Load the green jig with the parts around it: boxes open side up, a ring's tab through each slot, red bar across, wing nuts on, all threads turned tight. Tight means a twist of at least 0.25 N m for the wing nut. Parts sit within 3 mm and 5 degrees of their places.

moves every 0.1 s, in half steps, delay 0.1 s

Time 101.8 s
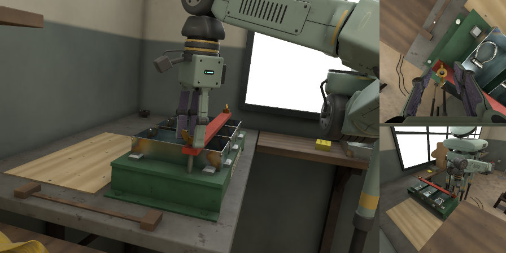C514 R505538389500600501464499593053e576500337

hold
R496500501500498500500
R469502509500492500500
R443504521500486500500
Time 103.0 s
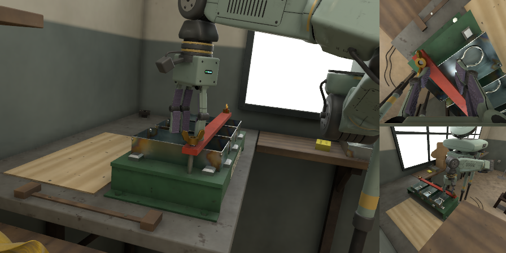C514 R504538400500600500440500580056e569493342

R486502440502480499500e524506492
R459502451502482499500e493502501
R442500477500482500500e466494511
R439500507498482501500e450488521
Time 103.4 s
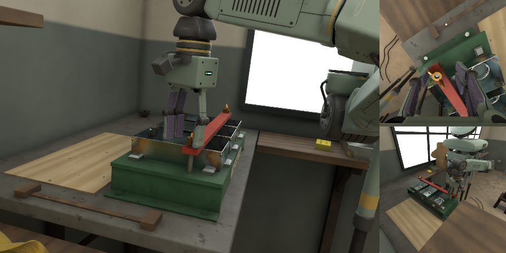C514 R500538389500600501429500570057e575495340

R457500536498482501500e453484524
R479500552498484501500e463484521
R511500553500484500500e476508506
R538498539501482502500e499518493
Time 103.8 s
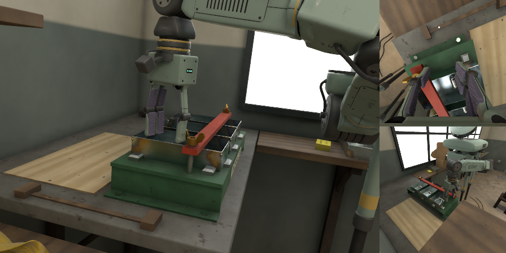C514 R493539398501600500419501559056e564493344

R552498508501482502500e531510484
R554500478500482500500e552502479
R534500456500482500500e552504482
R509500440500482500500e540506486
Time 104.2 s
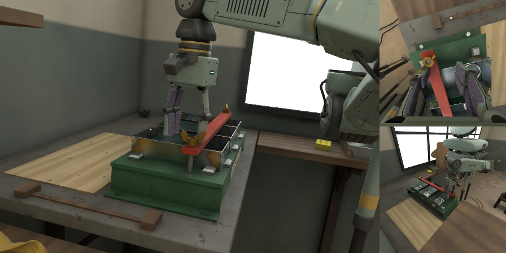C514 R503538395499600500412499547056e573494340

R477500442502482499500e514504495
R454500454500482497500
R442502487499482498500
R445502517498482501500
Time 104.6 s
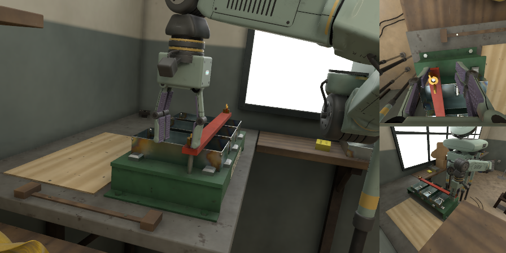C514 R497538386501600501407501536057e574495340

R464500541500482503500e459484522
R491498553498482501500e476478518
R523498546498482501500e498492504
R546498530500482500500e515516486
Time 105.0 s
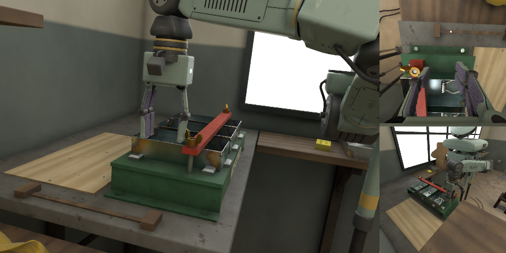C514 R491538395500600500403500523056e565492344

R556500497500482500500e537522476
R552500469502482499500e557512476
R531500448502482499500
R502500438500482500500
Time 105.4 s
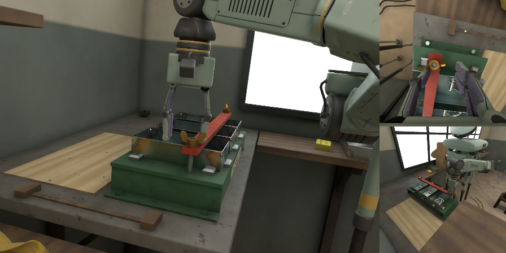C514 R502538393500600500400500509056e572495340

R470502445499482498500
R449500464499482498500e475494510
R444500496500482500500e459488516
R451500525500482500500e455484520
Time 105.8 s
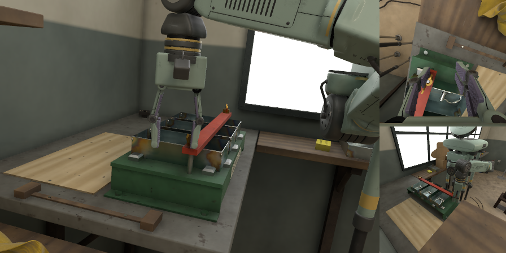C514 R495538383501600500400501495057e574496339

R474500548498482501500e465482520
R503500553500482503500e487484513
R534500540501482502500e516486501
R553500519500482500500e532506485
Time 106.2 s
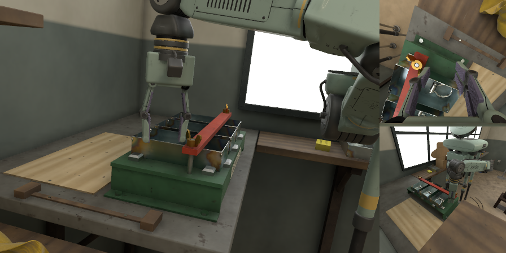C514 R492539392500600500402500481056e567492343

R557500489500482500500e540530474
R548500460500482500500
R520500444502482499500
R493500445502484499500
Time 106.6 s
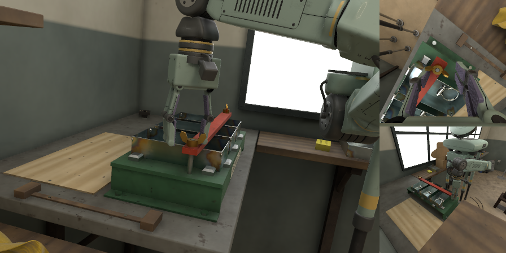C514 R503538388499600500405499468056e575496339

R486500463499490498500
hold
hold
hold
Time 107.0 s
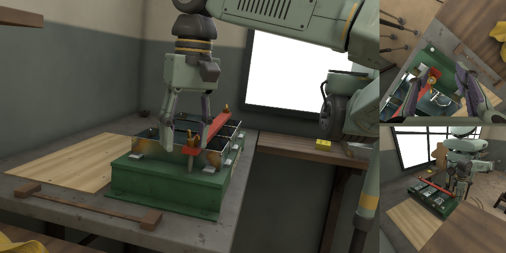C514 R501538382500600500408500462057e578497338

R509500511
R520500522500502500479e510494500
R519500534e507488502
R511502537500500500500
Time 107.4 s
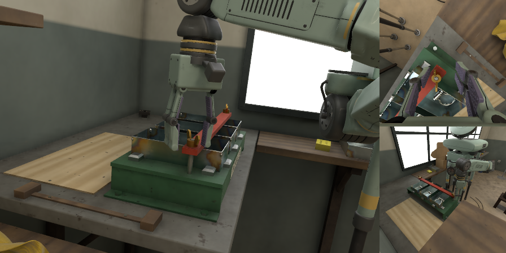C514 R504538386500600500407500462053e579496338

R505502526
hold
hold
hold
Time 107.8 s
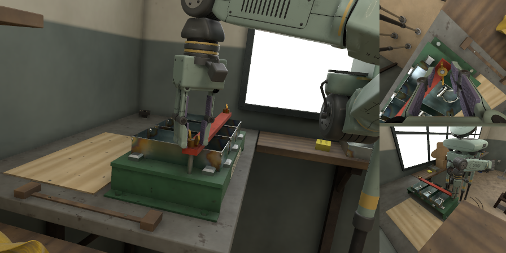C514 R505539389500600500407500462036e578495339

hold
R500500500500494500473
R500500500500496500464
R500500500500530500500
R500500500500568500500e487530493
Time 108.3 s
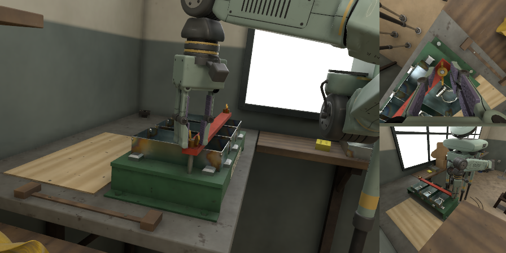C514 R505539389500600500408500460031e578495339

R500502500500584500500
R498500501500586500500e496508498
R498500501500588500500e499502498
R498500501500584500500e499502498
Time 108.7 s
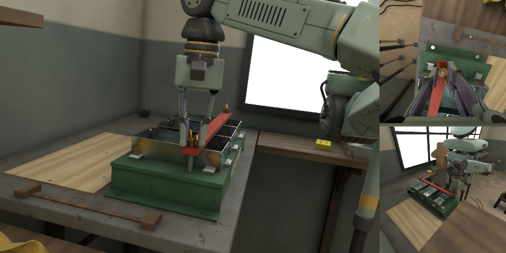C514 R505539389500600500403500524020e575500337

R498500501500568500500e501494502
R498500501500548503500
R498500501500528503500e503504498
hold
